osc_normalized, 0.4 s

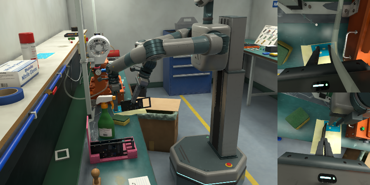R 588 209 76, 39 -10 -91, 4 -99 13, 5. L 701 156 15, 1 0 -100, 15 -99 0, 36. Base. Camera 709 1641 632, -10 -94 -33, -99 12 -3

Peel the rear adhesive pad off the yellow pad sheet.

[0.027, 0.003, -0.004, 0.000, 0.000, 0.000, 1.00, -0.033, 0.186, 0.013, 0.081, 0.015, -0.055, 0.44, 0.000, 0.000, 0.000]
